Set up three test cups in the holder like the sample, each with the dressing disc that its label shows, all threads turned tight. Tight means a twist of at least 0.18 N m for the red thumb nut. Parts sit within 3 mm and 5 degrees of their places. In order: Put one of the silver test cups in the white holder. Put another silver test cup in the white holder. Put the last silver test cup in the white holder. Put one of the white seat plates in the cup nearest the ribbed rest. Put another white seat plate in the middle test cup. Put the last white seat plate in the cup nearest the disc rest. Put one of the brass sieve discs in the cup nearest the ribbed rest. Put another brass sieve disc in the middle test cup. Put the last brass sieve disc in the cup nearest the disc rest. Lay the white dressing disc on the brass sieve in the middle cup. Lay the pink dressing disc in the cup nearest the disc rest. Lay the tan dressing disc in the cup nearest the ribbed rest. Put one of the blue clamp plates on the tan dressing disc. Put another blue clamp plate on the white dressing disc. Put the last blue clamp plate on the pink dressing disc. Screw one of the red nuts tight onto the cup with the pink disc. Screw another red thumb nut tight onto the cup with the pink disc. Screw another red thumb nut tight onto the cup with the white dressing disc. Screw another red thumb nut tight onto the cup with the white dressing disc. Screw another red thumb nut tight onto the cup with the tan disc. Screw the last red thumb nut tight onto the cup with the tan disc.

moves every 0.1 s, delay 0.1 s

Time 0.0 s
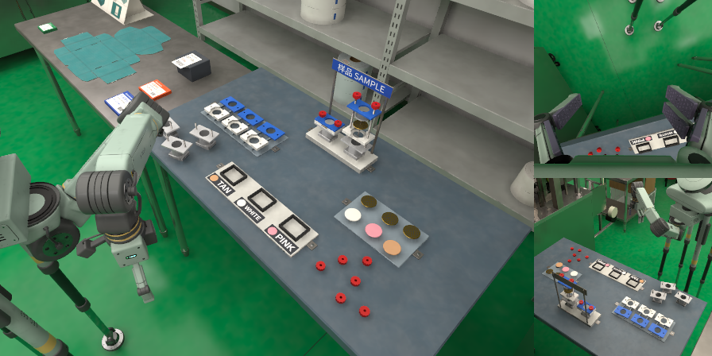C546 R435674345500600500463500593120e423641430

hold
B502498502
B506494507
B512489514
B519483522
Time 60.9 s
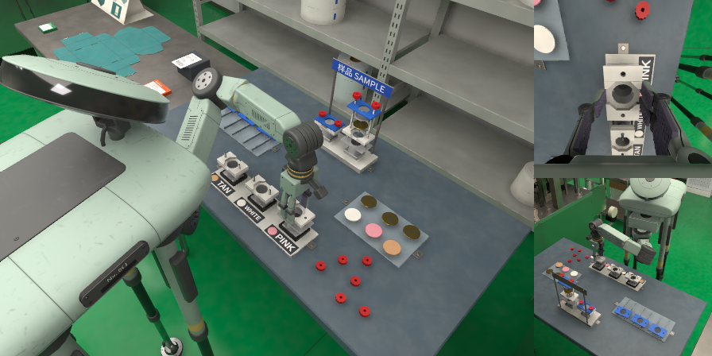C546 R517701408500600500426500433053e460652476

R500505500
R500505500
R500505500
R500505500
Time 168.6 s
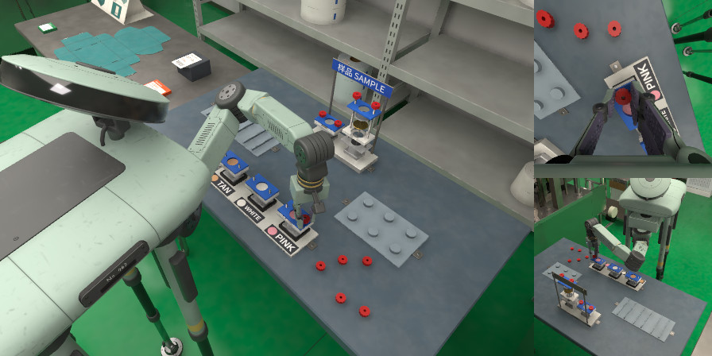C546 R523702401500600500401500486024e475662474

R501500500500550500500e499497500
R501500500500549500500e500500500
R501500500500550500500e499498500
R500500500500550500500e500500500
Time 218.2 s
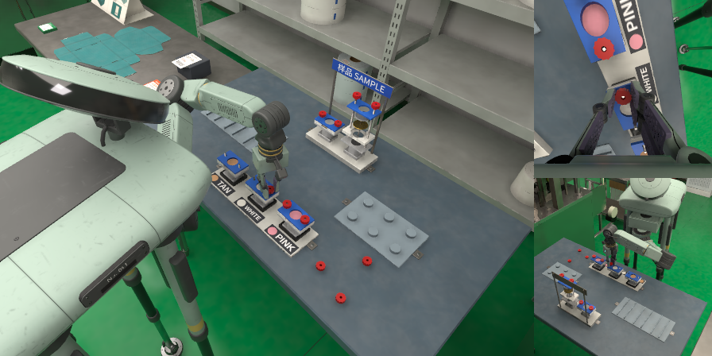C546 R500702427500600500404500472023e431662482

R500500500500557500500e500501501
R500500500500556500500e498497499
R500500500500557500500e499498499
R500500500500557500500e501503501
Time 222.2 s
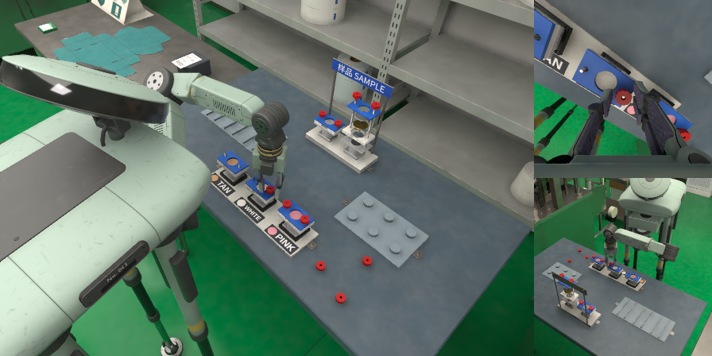C546 R500702427500600500599500489034e425652478

R500500500500488500500
R500499500500498500500
R500500500500500500482
R500500500
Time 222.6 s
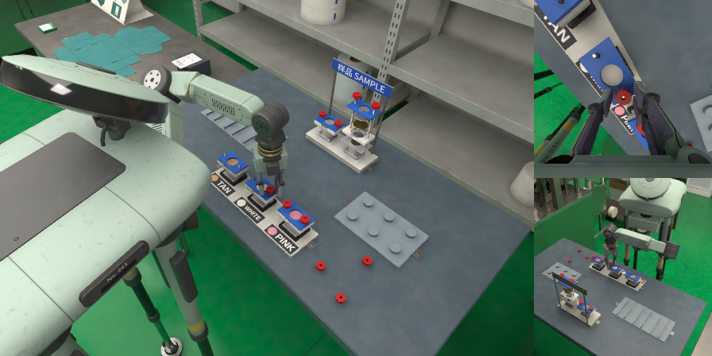C546 R499702427500600500598500519034e424650476

hold
hold
hold
hold
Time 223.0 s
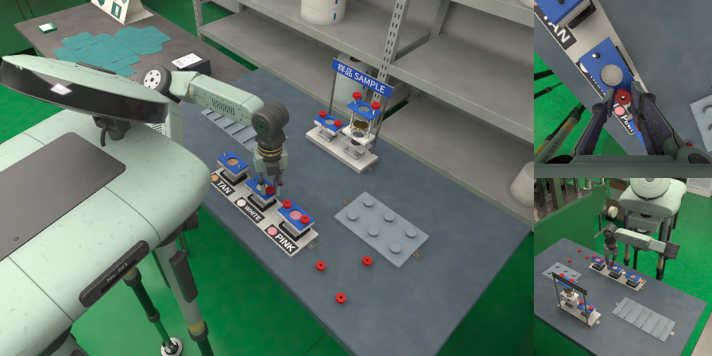C546 R499702427500600500598500519024e424650476

hold
hold
R500500500500504500500
R500500500500523500500
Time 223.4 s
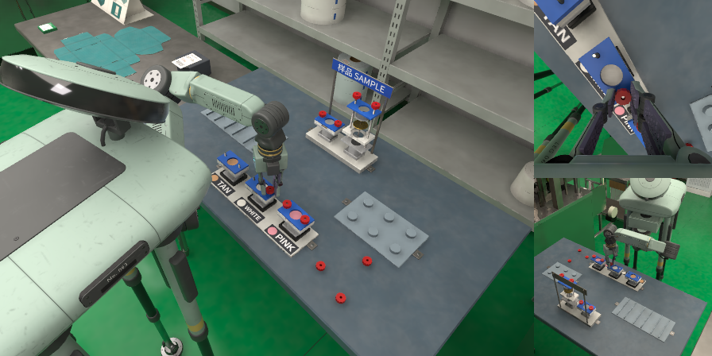C546 R499702427500600500598500519024e424650476

R500500500500544500500e517531516
R500500500500555500500e519533516
R500500501500557500500e512521509
R500500500500556500500e504506502
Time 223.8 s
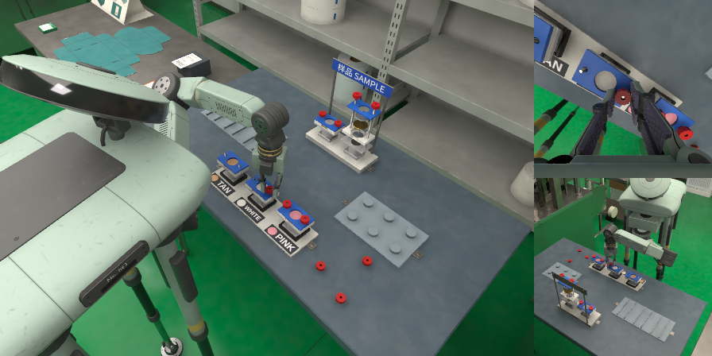C546 R499702427500600500594500465024e430660481

R500500500500557500500e501501500
R500500500500556500500e499498499
R500500500500557500500e500500500
R500500501500557500500e502503501
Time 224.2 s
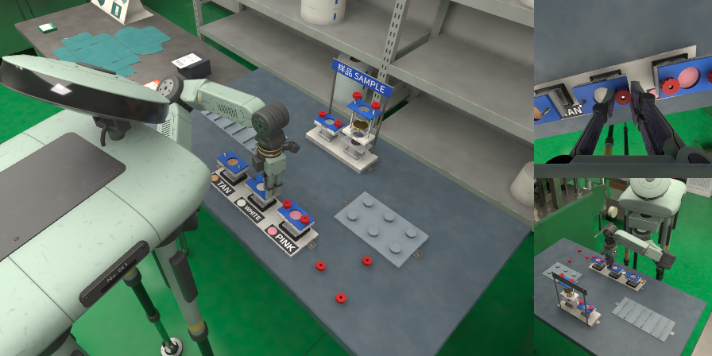C546 R500702427500600500538500407024e431662482

R500500501500557500500e501501500
R500500500500558500500e498497499
R500500500500557500500e499496498
R500500500500556500500e502501500
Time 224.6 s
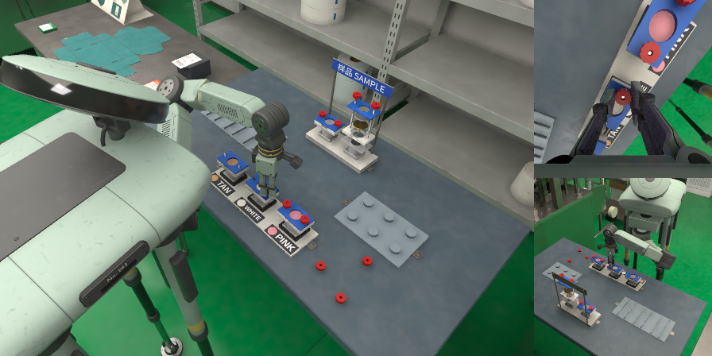C546 R500702427500600500456500410024e431662482

R500500500500557500500e503505502
R500500500500557500500e502501500
R500500500500556500500e499496498
R500500500500556500500e499497499
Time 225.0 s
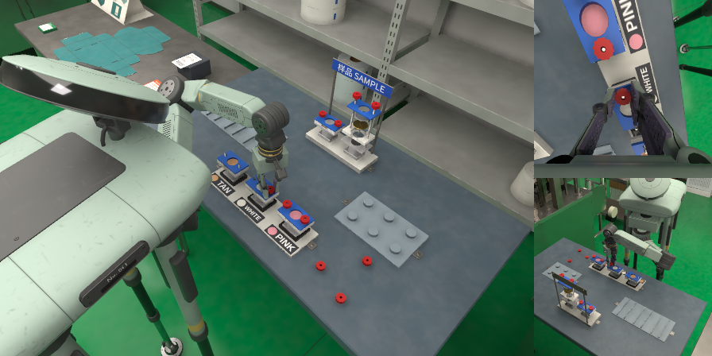C546 R500702427500600500404500473024e431662482

R500500500500557500500e502502501
R500500500500556500500e501501500
R501500500500557500500e500500500
R501500500500557500500e500499500
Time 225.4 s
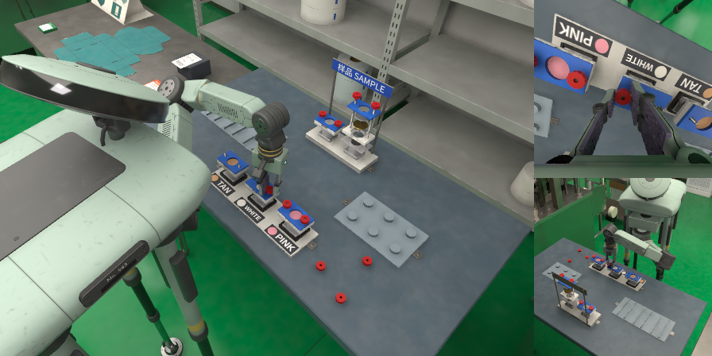C546 R500702427500600500415500552024e431662482

R500500500500556500500e500499500
R500500500500556499500e498498499
R500500500500557499500e502504501
R500500500500557500500
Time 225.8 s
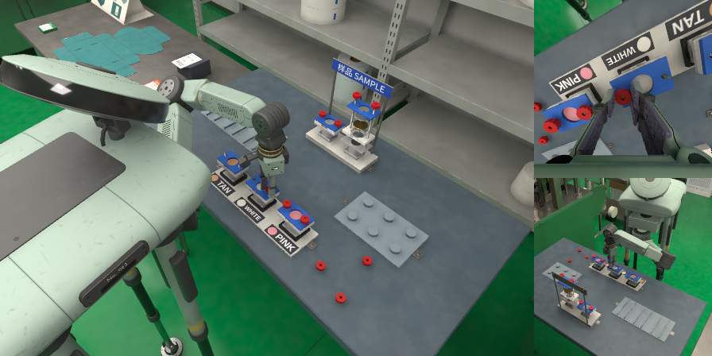C546 R500702427500600500481500598024e431662482

R500500500500553500500e519529509
R500500500500533500500
R500500500500513500500
hold
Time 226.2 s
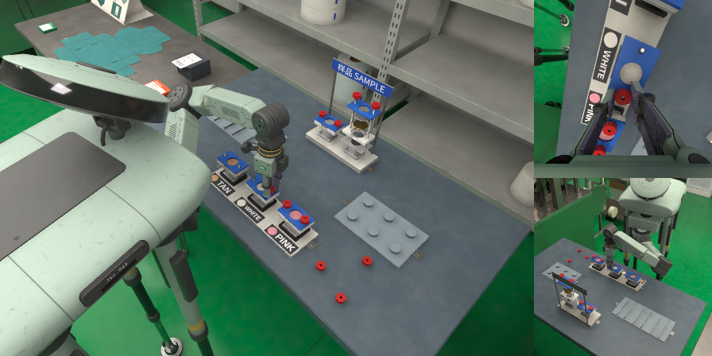C546 R500702427500600500549500587024e436670485

hold
R500500500500478500510
R500500500500457500500
R500500500500448500500e478466488
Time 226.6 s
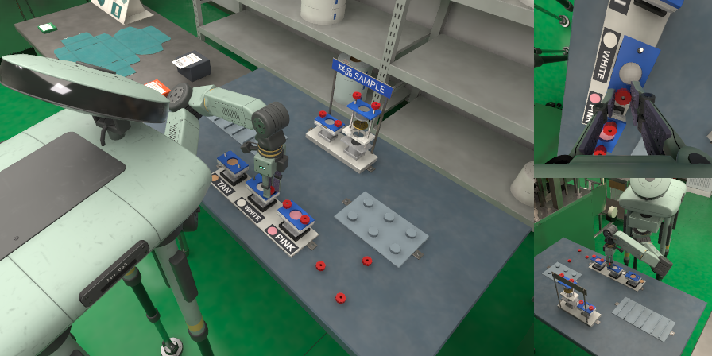C546 R500702427500600500540500592024e435669484

R500500500500447500500
R500499500500447500500
R500499500500446500500e488479490
R501500500500446500500e495492497
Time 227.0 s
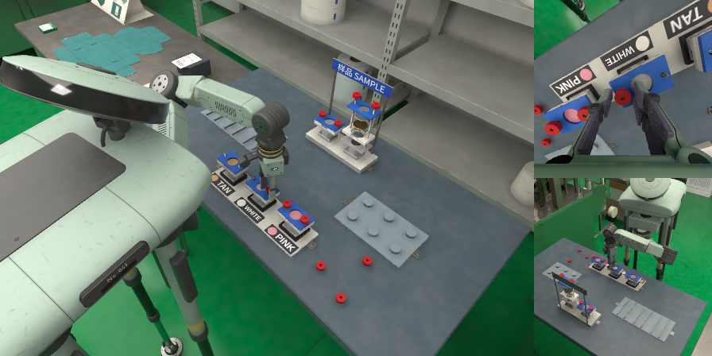C546 R500702427500600500465500594034e427655479

R501501500500447500500e500503503
R500500501500447499500e500503501
R500500500500446499500e498500500
R500500500500447500500e499500500
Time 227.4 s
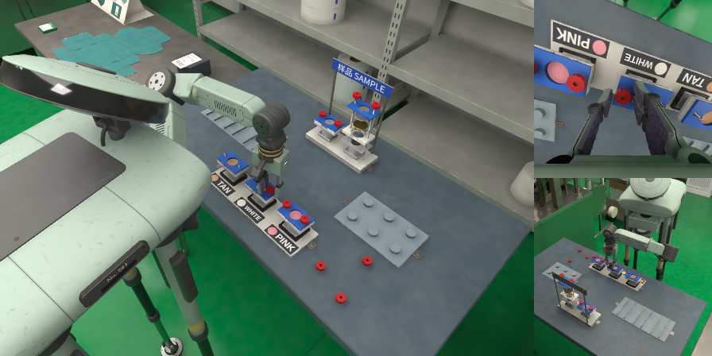C546 R500702427500600500409500541034e426653478

R500500500500448500500e500500500
R500500500500447500500e498498499
R500500500500446500500e498497499
R500500500500446500500e500501501
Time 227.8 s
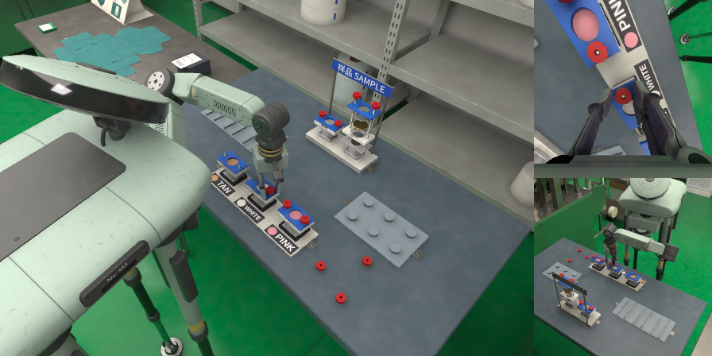C546 R500702427500600500406500466034e426652478

R500500501500447500500e501505503
R500500500500448500500e501504502
R500500500500450500500e497497499
R500500500500469500500
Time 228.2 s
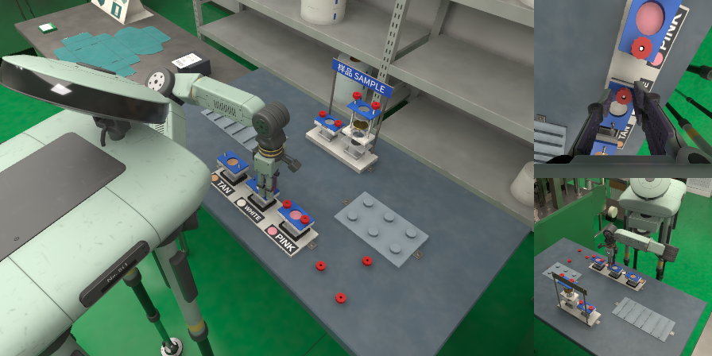C546 R500702427500600500458500409034e426653478

R499500500500488500500
hold
R500500500500501500482
R501500500500501500500
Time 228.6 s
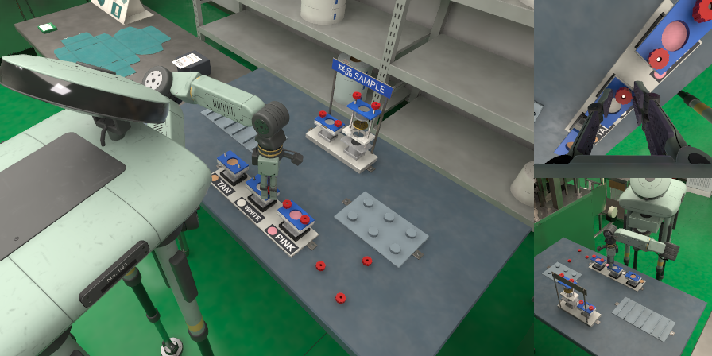C546 R499702427500600500485500401034e425651477

hold
hold
hold
hold
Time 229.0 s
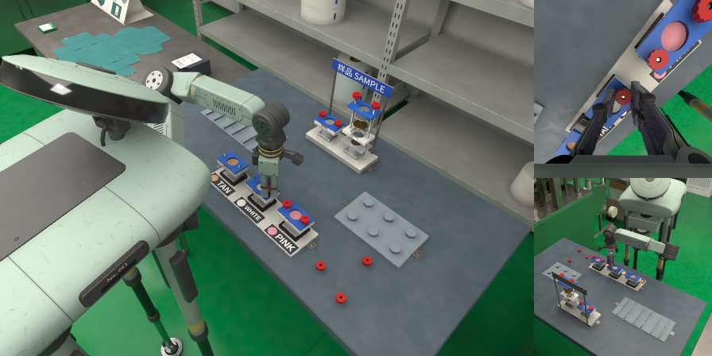C546 R500702427500600500485500401024e425651477

R500500500500503500500
R500500500500520500490
R500500500500538500500
R500500500500547500500
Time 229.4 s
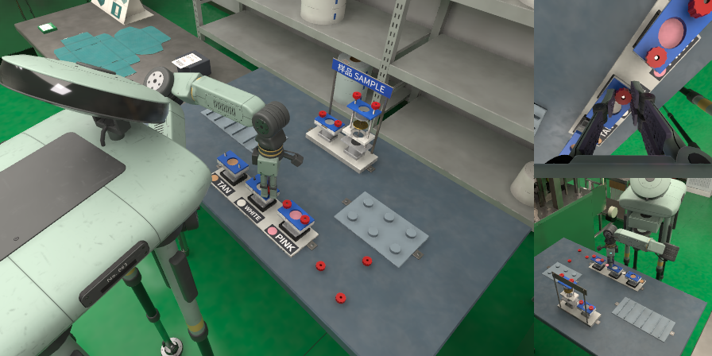C546 R500702427500600500473500404024e426654478

R500500500500550500500e511519508
R500500500500550500500e503505502
R500500500500549500500e503504501
R500500500500549500500e502502501
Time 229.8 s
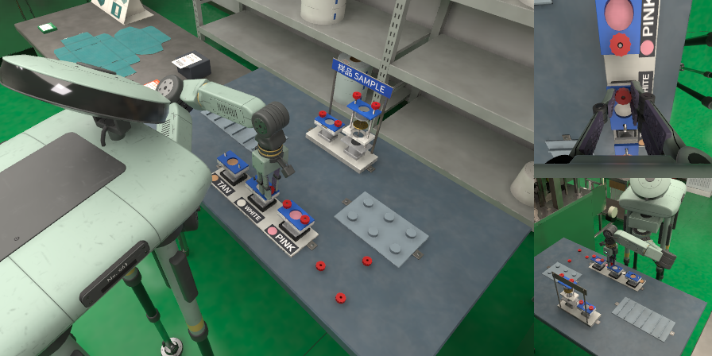C546 R500702427500600500417500445023e430662482

R500500500500550500500e500498499
R500500500500549500500e500498499
R500500500500550500500e501501500
R500500500500549500500e500497498
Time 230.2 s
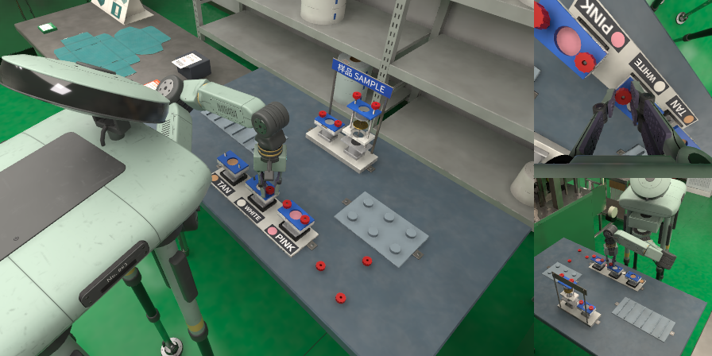C546 R500702427500600500401500514023e431662482

R500500500501549500500e502501500
R500500500501547500500e503502501
R500500500500543500500e501500500
R500500500500536500500e499497499
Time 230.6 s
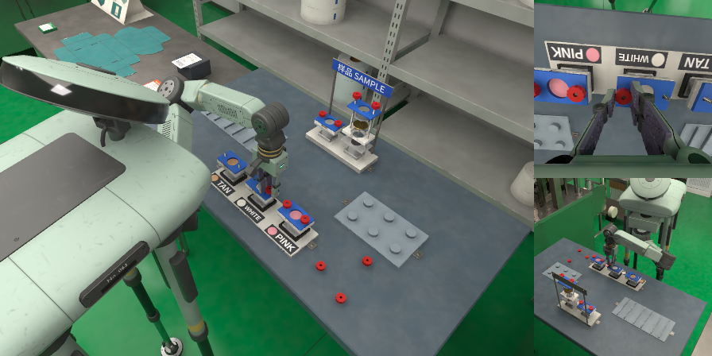C546 R500702427500600500434500575023e431663482

R500500500500529500500
R500500500500524500500e501501500
R500500501501521500500e498495498
R500500501501519500500
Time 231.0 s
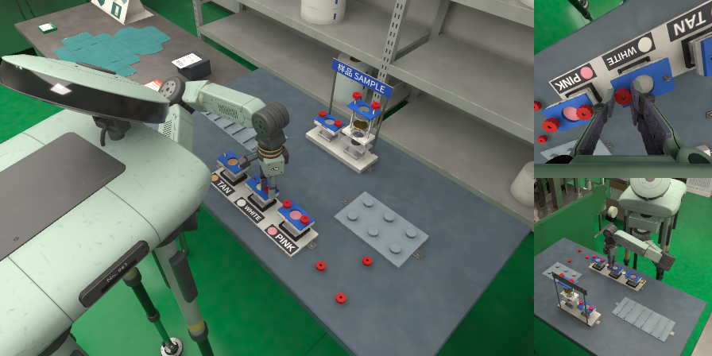C546 R500702427500600499473501596023e431663482

R500500501501517500500e504505502
R501500501500510500500
hold
hold
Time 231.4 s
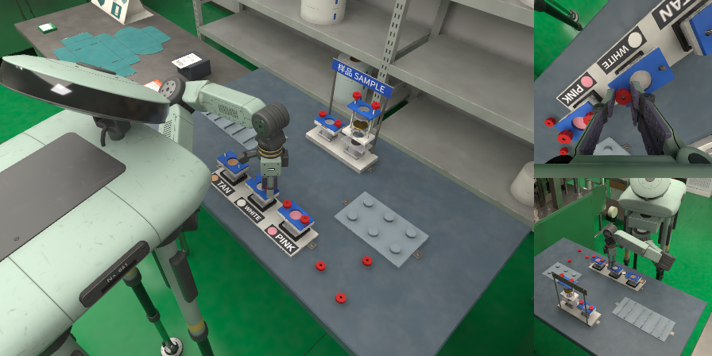C546 R500702427500600500495500600023e432664483

R500500500
R500500500501501500513
hold
R500500500500500500500
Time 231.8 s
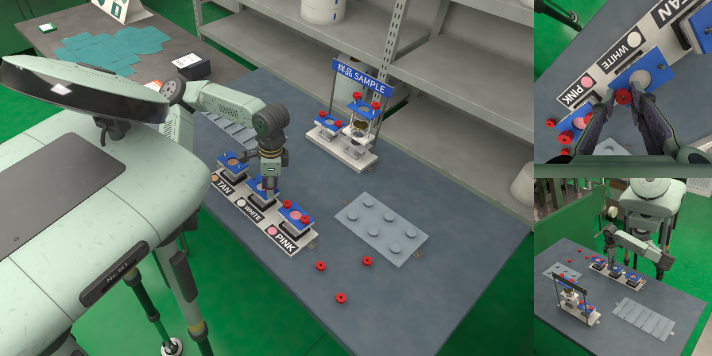C546 R500702427500600500496500600028e432664483

hold
R500499500
R500493500
R501486498500498500505
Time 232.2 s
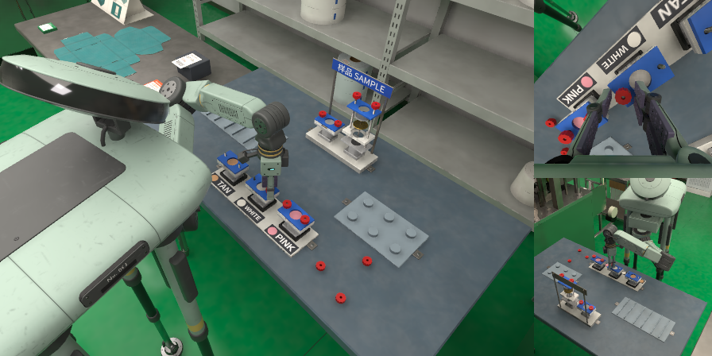C546 R500702427500600500495500600037e432664483

R505477493500490500500
R510471486500480500500
R515475477500469500500
R520484470500460500500e529470486
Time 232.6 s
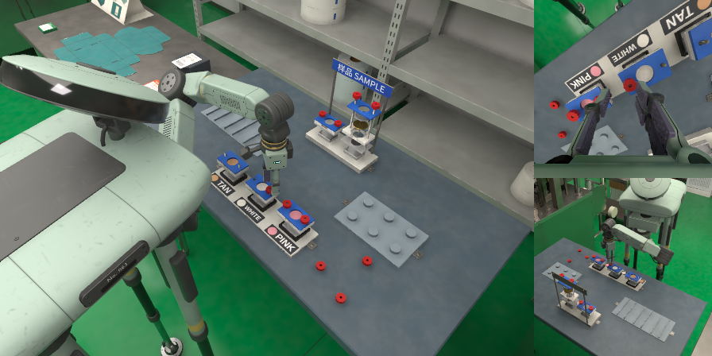C546 R502692423500600500475500597042e434655480

R522494468500455500500e544490493
R523501468500454500500e550502497
R522505467500453499500e551506495
R522508467499453499500e545503491
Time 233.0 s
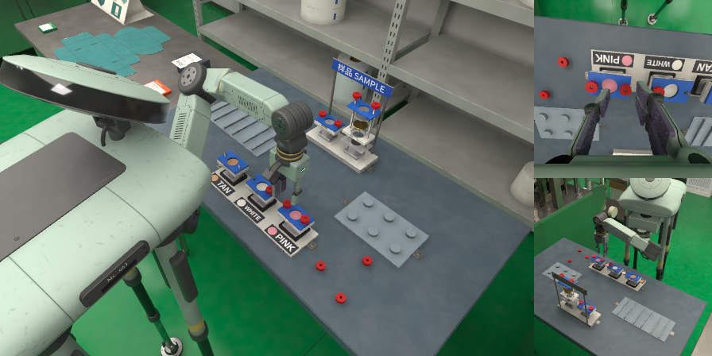C546 R512689409499600501421499562042e451647475

R522512468499454499500e543504489
R522514467500453500500e543504487
R522517467500453499500e545510485
R522519468500454499500e543512484
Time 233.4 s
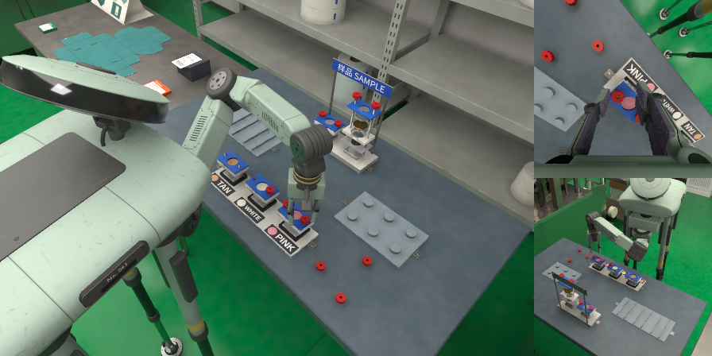C546 R521695395499600501400499498042e471649470

R522522468499455499500e540513483
R521525469499456499500e539516482
R518526474500462499500e530511484
R514525480500471500500e522510488
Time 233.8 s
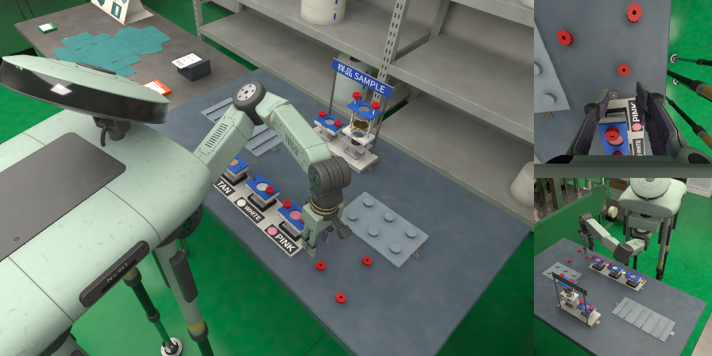C546 R531705382500600500422500438042e489654463

R508520488500481500500e515513494
R504514495499491499500e509515499
R501507499499497499500e503510502
hold
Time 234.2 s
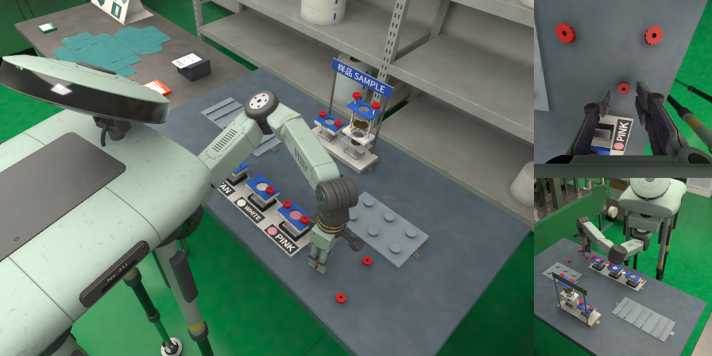C546 R534712377500600500439500421042e496659459

hold
R500500500
R500501500
R499505500
R499510501
R499514501
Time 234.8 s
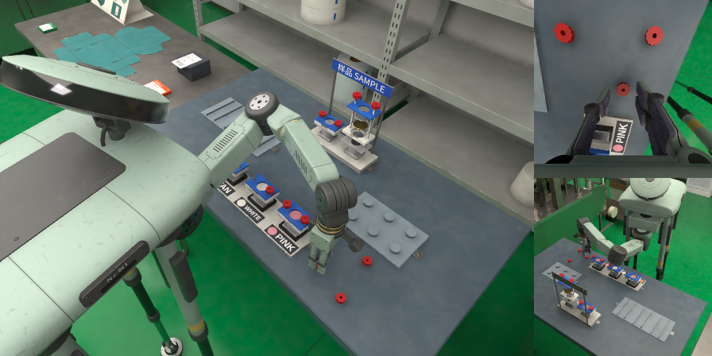C546 R534713377500600500439500421042e497661459

R499517500
R499515500
R500510500
R500505500
